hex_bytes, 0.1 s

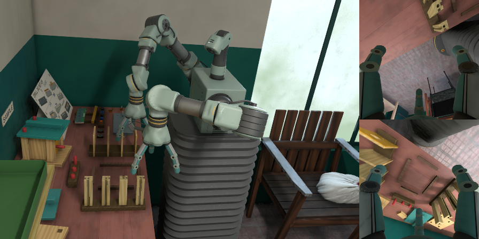R -121 741 1331, 0 100 0, 18 0 -98, 142, tips 0 -82 147, 71 41 147, -71 41 147. L -19 657 988, 0 100 0, -18 0 98, 142, tips 0 82 147, 71 -41 147, -71 -41 147. Base. Camera 946, 5 44 90, 99 -10 0

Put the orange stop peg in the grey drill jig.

7FF807859800800800000800800800800800800800800800800800800800800800000800800800800800800800800800800800800
